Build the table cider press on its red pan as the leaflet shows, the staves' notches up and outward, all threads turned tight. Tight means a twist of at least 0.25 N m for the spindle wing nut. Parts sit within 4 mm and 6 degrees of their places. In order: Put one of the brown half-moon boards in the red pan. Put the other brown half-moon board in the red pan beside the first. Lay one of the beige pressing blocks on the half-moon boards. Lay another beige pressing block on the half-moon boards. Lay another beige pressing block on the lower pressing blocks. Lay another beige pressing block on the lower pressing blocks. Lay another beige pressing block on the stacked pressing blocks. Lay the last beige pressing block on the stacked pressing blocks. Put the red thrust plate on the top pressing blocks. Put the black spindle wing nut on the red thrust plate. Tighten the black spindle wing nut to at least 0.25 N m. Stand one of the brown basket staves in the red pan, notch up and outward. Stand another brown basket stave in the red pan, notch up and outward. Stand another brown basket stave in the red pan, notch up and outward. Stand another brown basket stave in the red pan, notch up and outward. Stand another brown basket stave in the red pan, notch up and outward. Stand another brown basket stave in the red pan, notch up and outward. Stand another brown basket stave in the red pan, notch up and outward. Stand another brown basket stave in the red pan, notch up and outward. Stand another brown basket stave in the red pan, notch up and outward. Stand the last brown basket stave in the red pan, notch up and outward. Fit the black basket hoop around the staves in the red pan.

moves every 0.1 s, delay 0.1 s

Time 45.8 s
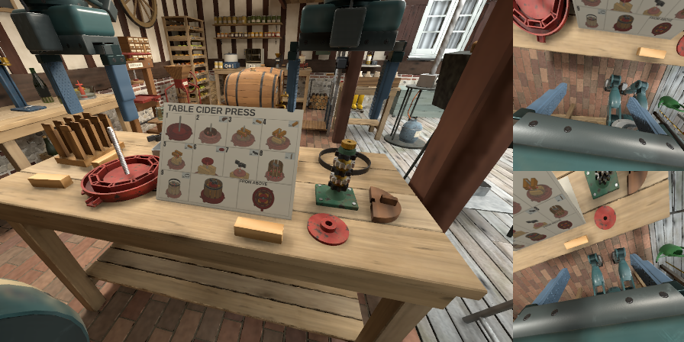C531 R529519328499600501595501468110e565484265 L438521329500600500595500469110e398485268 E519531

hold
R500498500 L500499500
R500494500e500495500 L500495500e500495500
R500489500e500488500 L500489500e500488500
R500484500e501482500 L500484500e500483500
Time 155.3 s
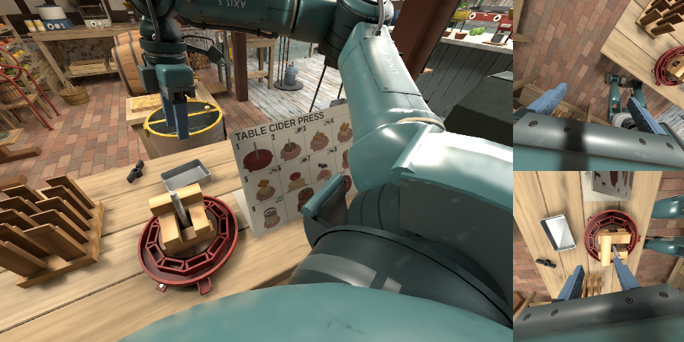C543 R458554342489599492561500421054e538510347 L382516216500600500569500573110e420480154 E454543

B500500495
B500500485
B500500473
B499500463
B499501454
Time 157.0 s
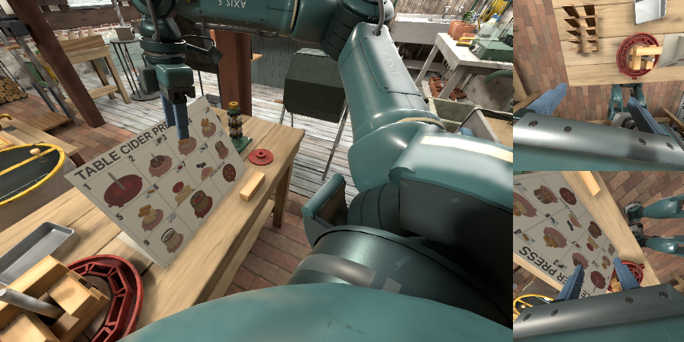C543 R458554342489599492561500421054e541510346 L382516216500600500569500573110e418480156 E454543

B500501447
B500500457
B499500466
B499500476
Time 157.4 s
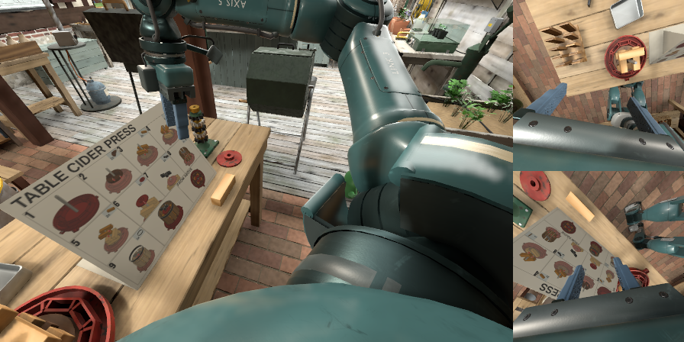C543 R458554342489599492561500421054e539510346 L382516216500600500569500573110e419480155 E454543

B500500487
hold
hold
hold
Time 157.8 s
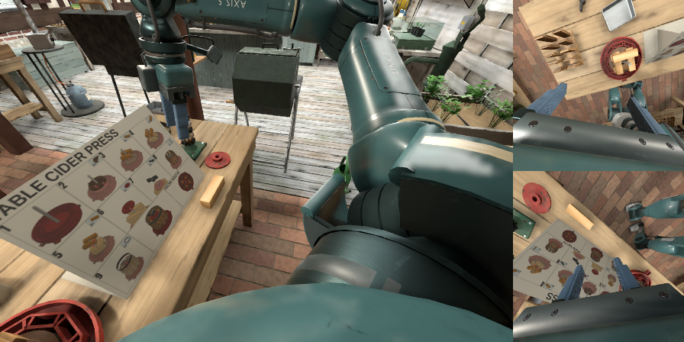C543 R458554342489599492561500421054e538510347 L382516216500600500569500573110e420480154 E454543

hold
hold
hold
E507500
E526499
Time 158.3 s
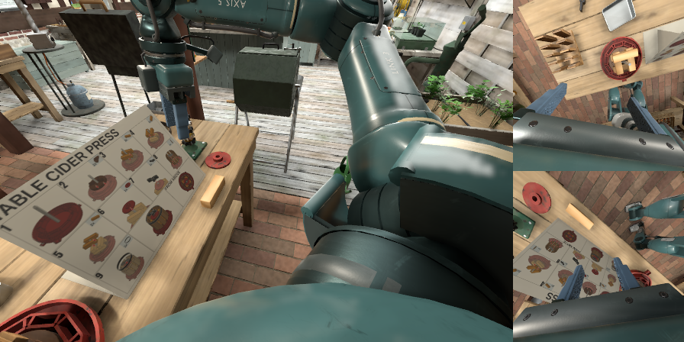C543 R458554342489599492561500421054e539510347 L382516217500600500569500572110e420480155 E454543

E556498
E589497
E618496
E639495
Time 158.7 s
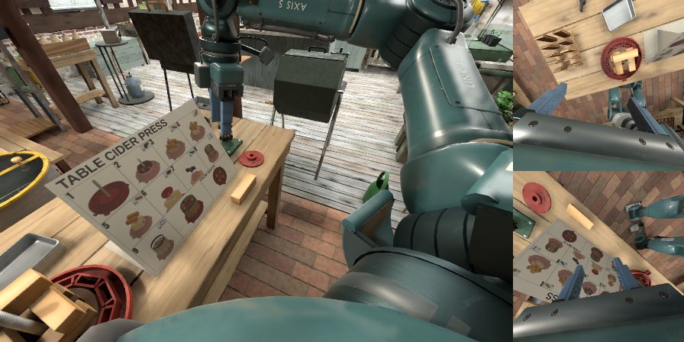C542 R495554350487599496533500406054e573510329 L384517254500600500588500547110e401480183 E472542

E651494
E652494
E643494
E622495
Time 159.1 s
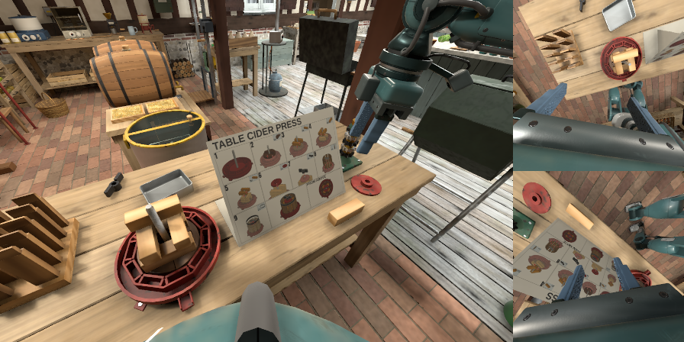C541 R569554328487599504470500405054e618511265 L422517318500600500599500485110e393481252 E509541

E593496
E558498
hold
hold
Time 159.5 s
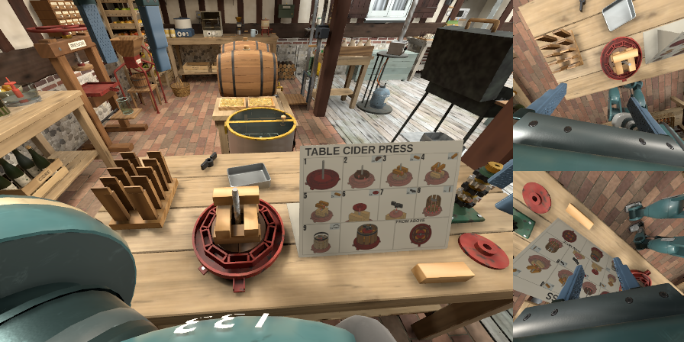C540 R597555301489599508441500419054e624511226 L455517338500600500589500455110e406481285 E528540

hold
hold
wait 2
R502500501501496502500
R505502501503492504500
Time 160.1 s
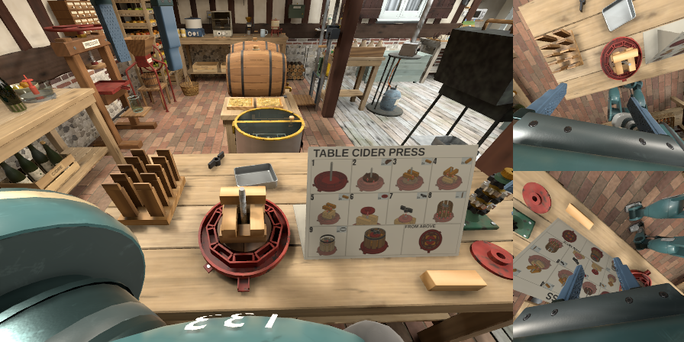C540 R597555300489599508441500419054e624512224 L456517339500600500589500453110e406481286 E529540

R511510502504489506500
R517519504504486508500
R522527505504484509500
R525533505504484510500
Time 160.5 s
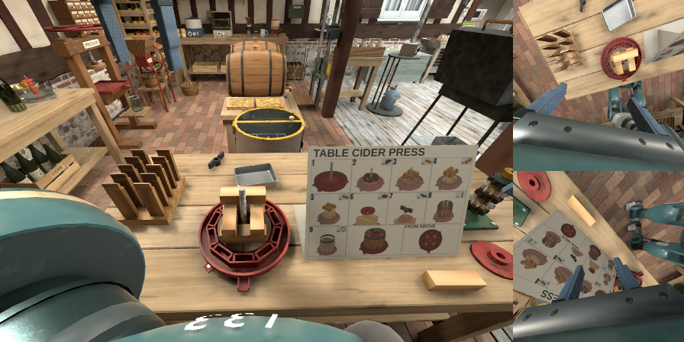C540 R603560301478597511456500410054e627519222 L456517339500600500589500453110e406481286 E529540

R526540504503485510500
R526544504503485509500
R523547504503486508500
R520548504502487508500e498520515
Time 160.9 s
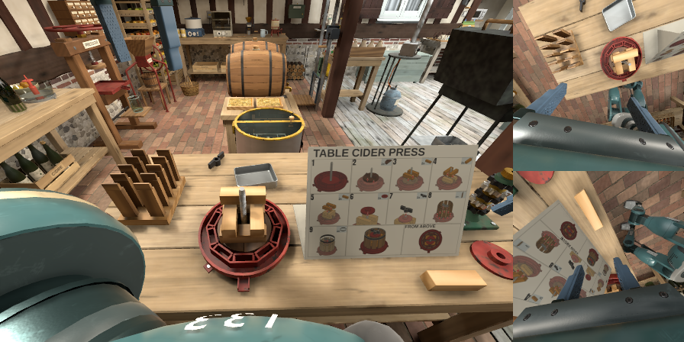C540 R614578303462592508478500403054e628530224 L456517339500600500589500453110e406481286 E529540

R517549503501488507500e497523519
R514549502501489506500e496526519
R510551500501490506500e494527521
R507548500501492505500e492525519
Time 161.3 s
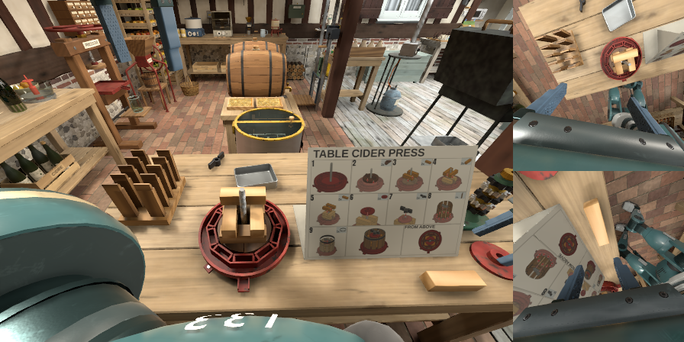C540 R621599304452588502495500400054e626541233 L456518339500600500589500453110e406482286 E529540

R504536501500494503500
R501525500500497502500
R500513500
R501504500
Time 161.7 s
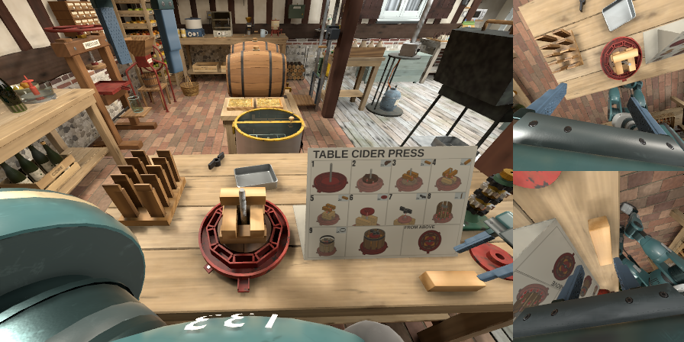C540 R623614304447585498502500400054e623548238 L456518339500600500588500453110e406482286 E529540

hold
hold
hold
R505504495
R510510490501501499500
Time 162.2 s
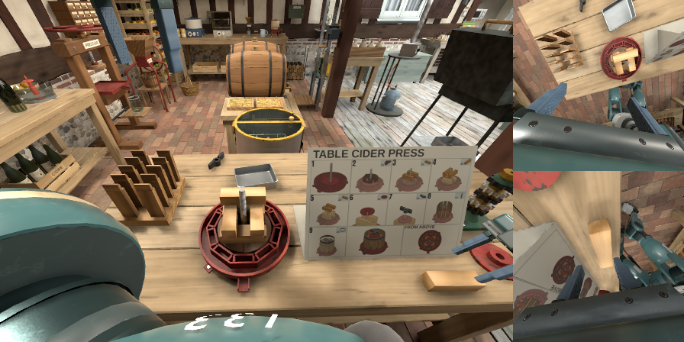C540 R624615303448585499502500400054e623548238 L456518339500600500588500453110e406481286 E529540

R510519491501502500500
R505526495
R502524498
R500517500
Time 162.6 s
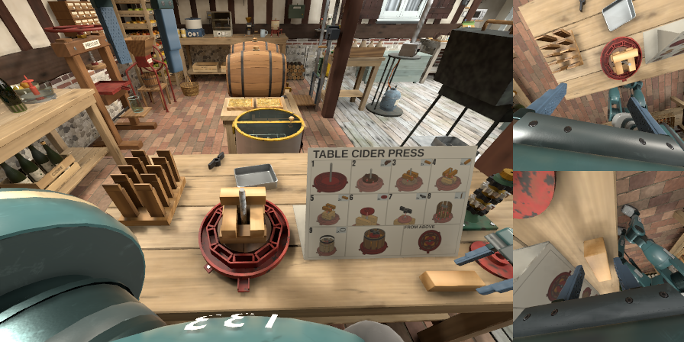C540 R626624300447585500501501400054e623553237 L456518339500600500589500453110e406481286 E529540

R500509500
hold
hold
R500499500500500500460
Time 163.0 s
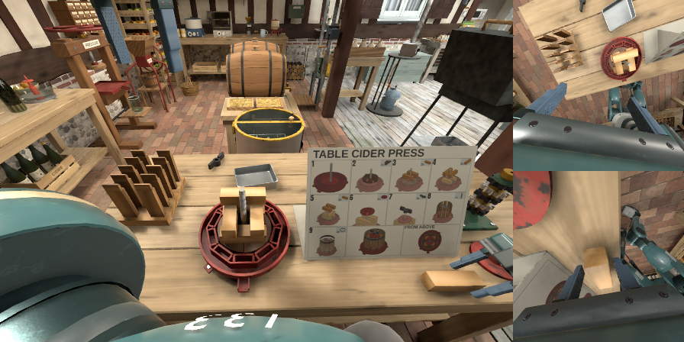C540 R626627300448585500501501400054e622554238 L456518339500600500588500453110e406481286 E529540

R500499500500500500460
R500500500500500500460
R500500500500500500460
hold
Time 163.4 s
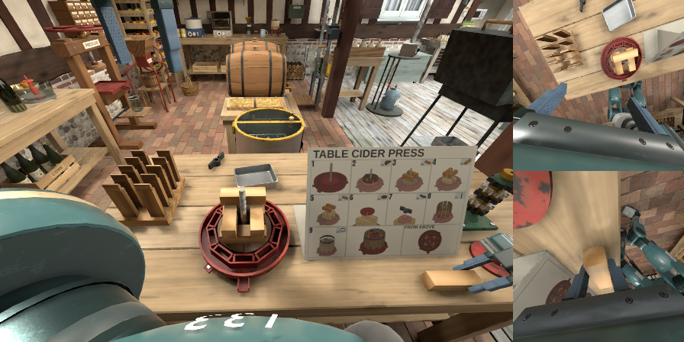C540 R626627300448585500501501400035e622554238 L456518339500600500588500453110e406481286 E529540

hold
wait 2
R499488500
R496475501
R487464502
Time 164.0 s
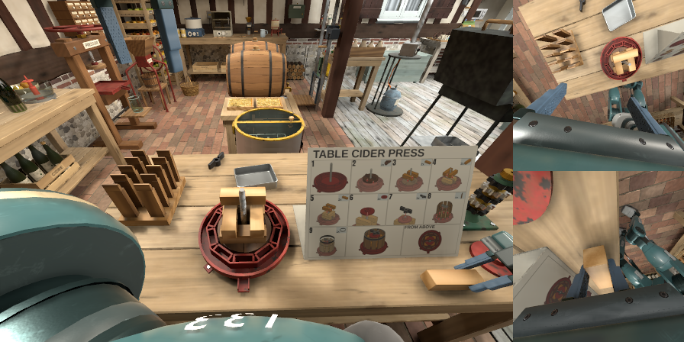C540 R626622301448585500500501400034e624551236 L456518339500600500588500453110e406481286 E529540

R475461504500500500500
R464463506
R457468507500499500500e504480493
R454474507
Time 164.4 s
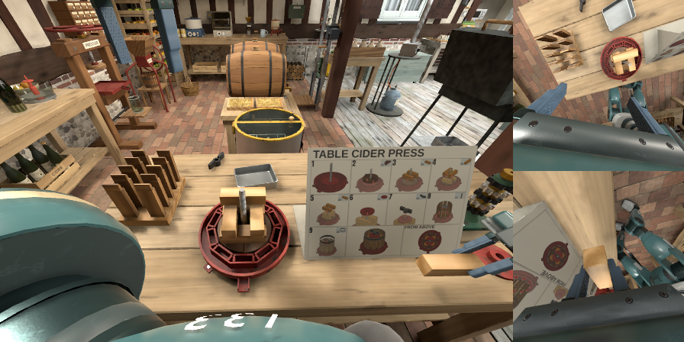C540 R612606303448586501501501400034e627543231 L456518339500600500589500453110e406481286 E529540

R452478508
R450481508
R449483509
R449485508
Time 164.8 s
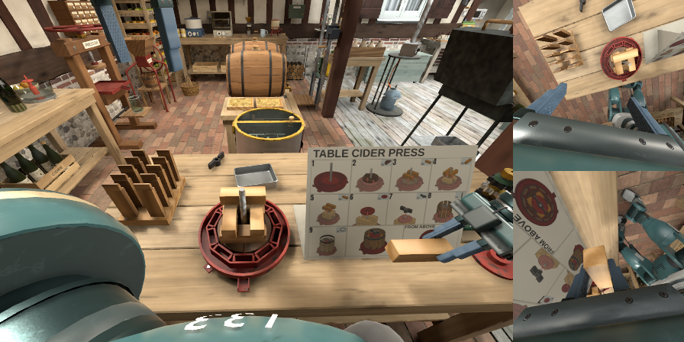C540 R590598307448586500501501400034e626539233 L456518339500600500589500453110e406481286 E529540

R449486508e493490517
R449487509499499500500
R448489509
R448490509
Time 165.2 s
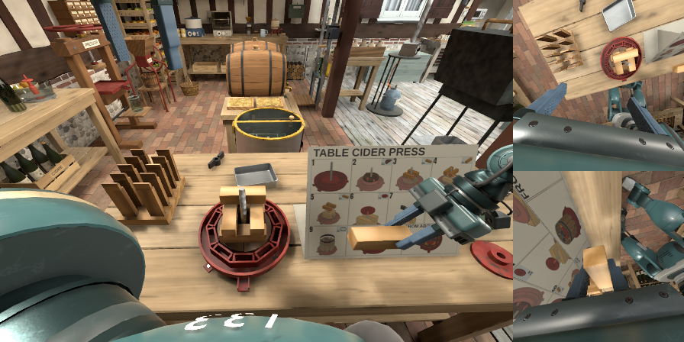C540 R568592311448586499502500400034e622534242 L456517339500600500589500453110e407481286 E529540

R448491509
R448492509
R447493509e480493528
R447494509e477493529
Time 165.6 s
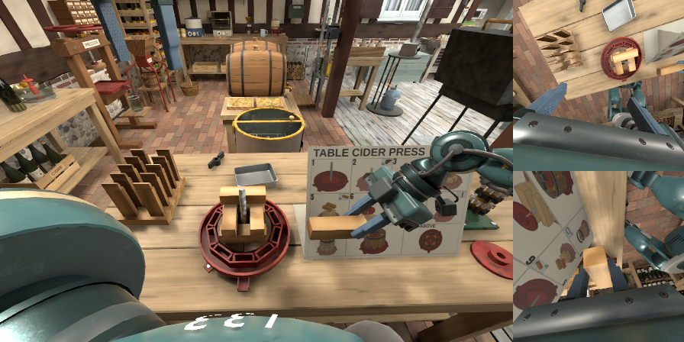C540 R545589315448586499502500400034e615532253 L456517339500600500588500453110e407481286 E529540

R448495509e474492529
R448495509
R448496509500499501500
R447497509
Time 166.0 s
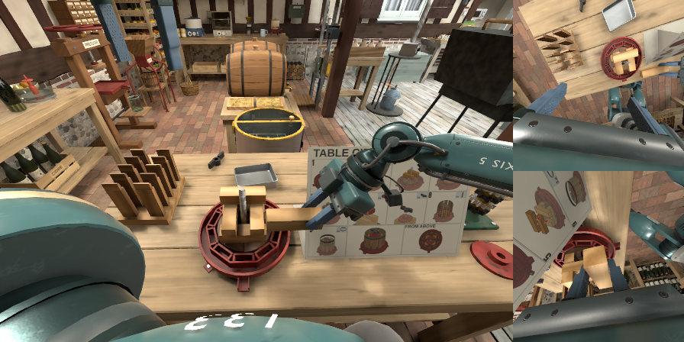C540 R522587318448585498503500400034e602530266 L456517339500600500589500453110e407481286 E529540

R447499509
R449501509
R454504508
R468508505
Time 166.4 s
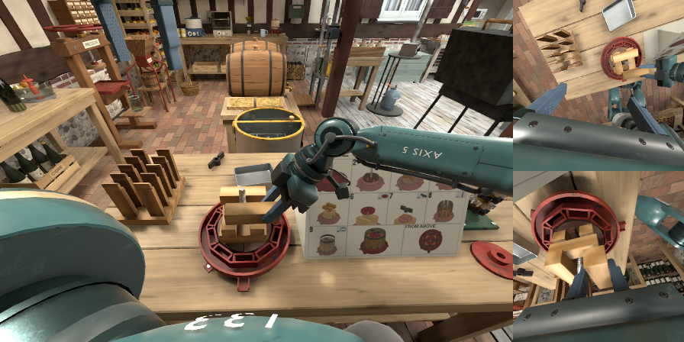C540 R500587322448585498503500400034e586530276 L456517339500600500589500453110e407481286 E529540

R482510503
R494507501
R499502500500499500500
R500500500
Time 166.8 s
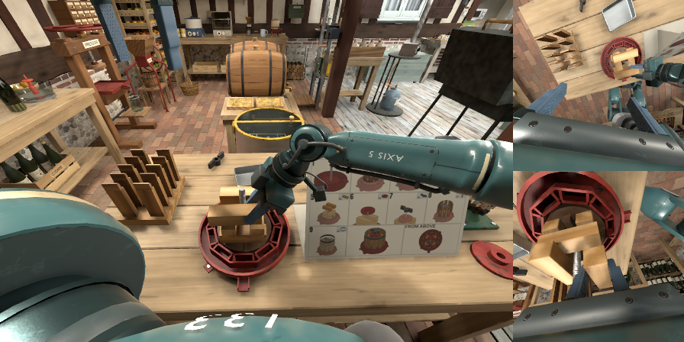C540 R496590323448585498504500400034e582532278 L456517339500600500589500453110e406481286 E529540

hold
hold
hold
R507505505501501500500
R513510510501502501500
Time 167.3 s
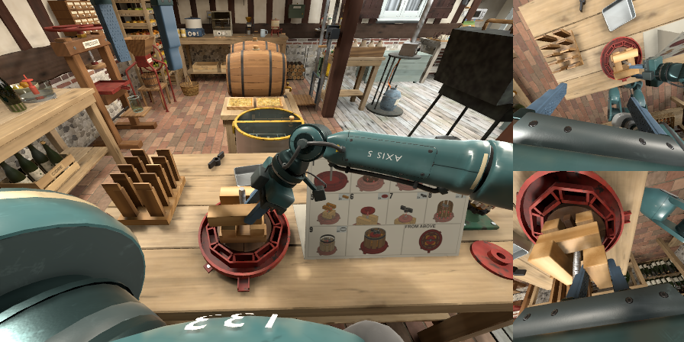C540 R496590323448585498504500400034e582532278 L456517339500600500589500453110e406481286 E529540

R510513508501502501500
R504512503
R500508499
hold
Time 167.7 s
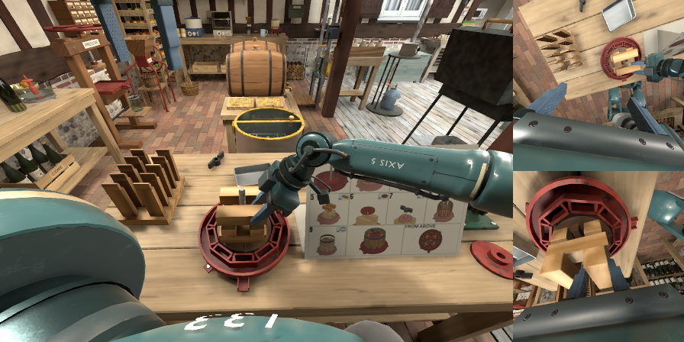C540 R499596326447585500502501400034e584536277 L456517339500600500589500453110e406481286 E529540

hold
hold
R500500500500500499511
hold
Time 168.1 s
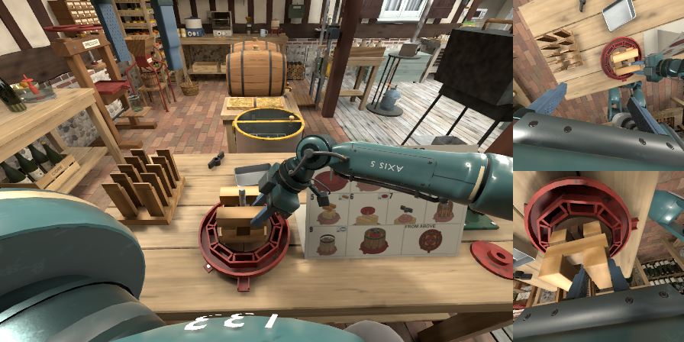C540 R499596326447585500502501400037e584535277 L456517339500600500589500453110e406481286 E529540

hold
hold
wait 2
R500487500e499490500
R502475500500499500513e501482498
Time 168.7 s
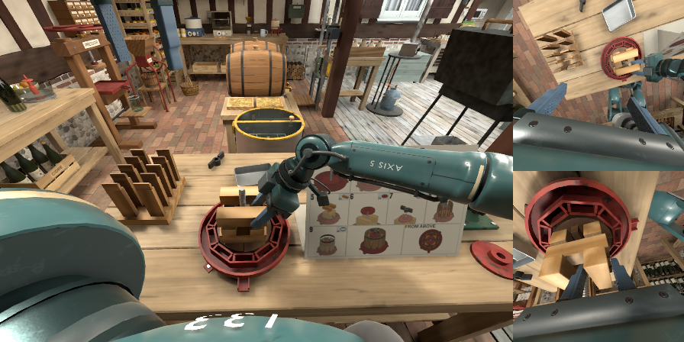C540 R499595326448585500502501400045e584534277 L456517339500600500589500453110e406481286 E529540

R509470499500496497500e502480497
R519472498500493493500
R536481498501490490500
R551491497501489489500
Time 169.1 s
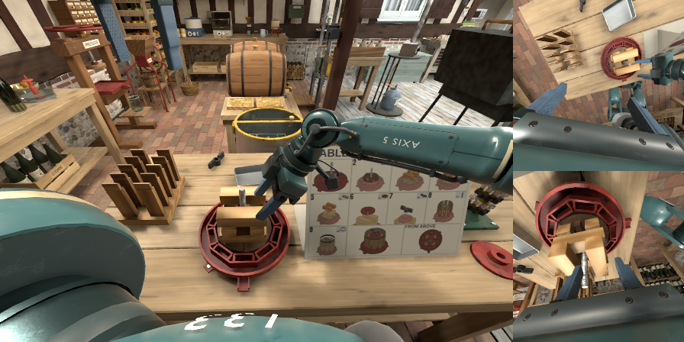C540 R505583325454589497509501400058e586526275 L456517339500600500588500453110e407481286 E529540

R558498496501490490500
R559500496501490491500
R559501496502491492500
R558502496502492492500
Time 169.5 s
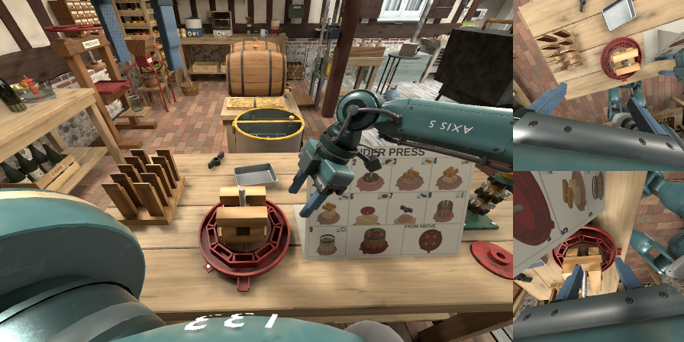C540 R530582323468594493524501403058e596523269 L456517339500600500589500453110e406481286 E529540

R558503496502492492500e521493482
R558504497502492492500
R558504497502492493500
R558505497502492493500
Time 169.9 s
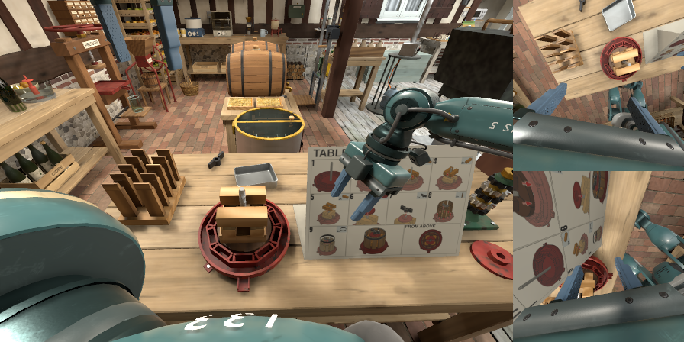C540 R555583322479598493536501407058e606522261 L456517339500600500589500453110e406481286 E529540

R558505498503492493500
R558506498503493493500
R558507497503493493500
R557508497503493493500e514501482
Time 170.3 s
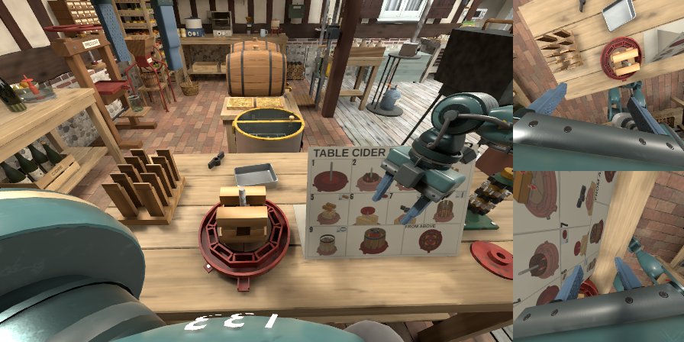C540 R580586321490599495546501411058e613523253 L456517339500600500589500453110e406481286 E529540

R557508498504493493500e513501482
R557508498504492494500e512503483
R557510498504492494500
R557511498504493494500
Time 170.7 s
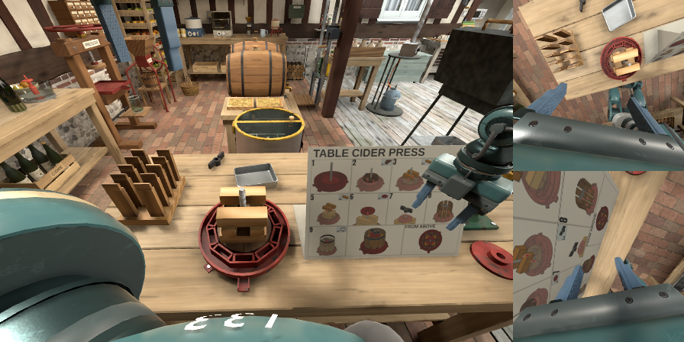C540 R605589319499600500556501417058e619525245 L456517339500600500589500453110e406481286 E529540

R556512498505493494500
R556513498505492493500
R556515499505492493500
R555517499506491494500
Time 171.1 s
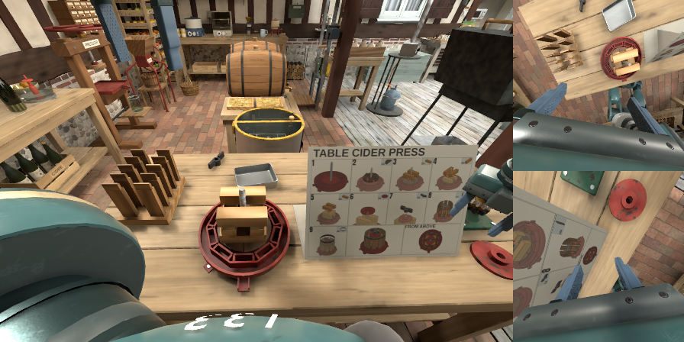C540 R629594318509599508565500424058e623529240 L456517339500600500589500453110e406481286 E529540

R553519499506491494500
R552523499507491494500
R547528500507491493500
R539531501507491493500
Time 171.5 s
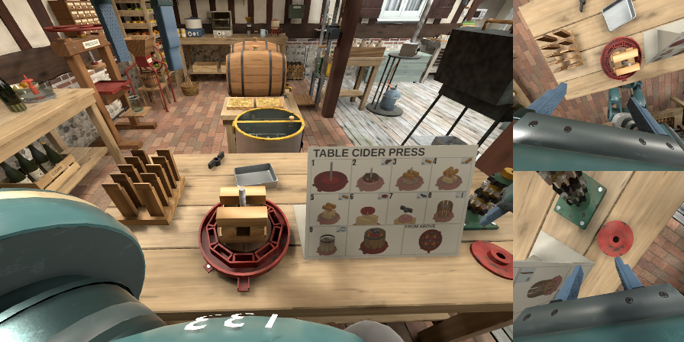C540 R652604318515597518574501433058e625537237 L456517339500600500589500453110e406481286 E529540

R525529501507492495500
R512523501505494497500
R504513501503497498500e500502498
Re500498501
